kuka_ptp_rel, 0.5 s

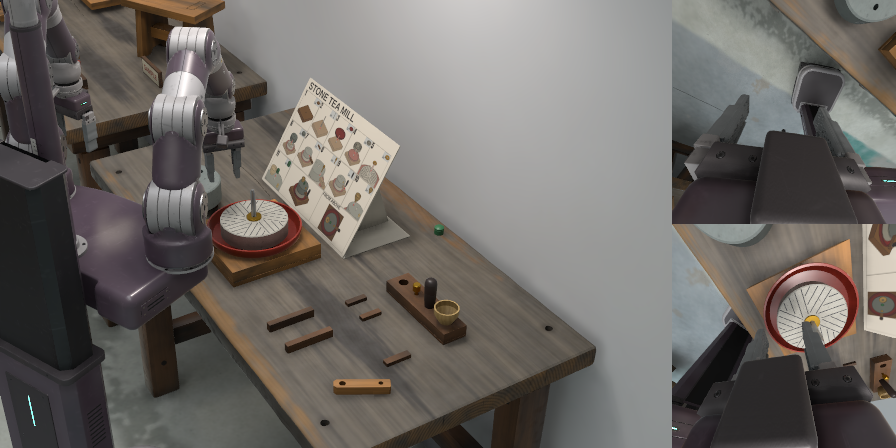R joints -29 28 23 86 0 43 -24, 436 22 198, 1 1 -100, 80 -60 0, 50. L joints 35 2 25 118 0 36 -36, 300 356 244, 0 0 -100, -1 -100 0, 94. Torso joints 757. Base. Camera -1087 -1337 1395, 69 47 -55, 57 -82 0

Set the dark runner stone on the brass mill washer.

R: PTP_REL {A1 0.01, A2 -0.04, A3 0.02, A4 0.05, A5 0.01, A6 -0.03, A7 -0.01}
SET_base({forward -0.3, left 150.9, turn_left -11.59})
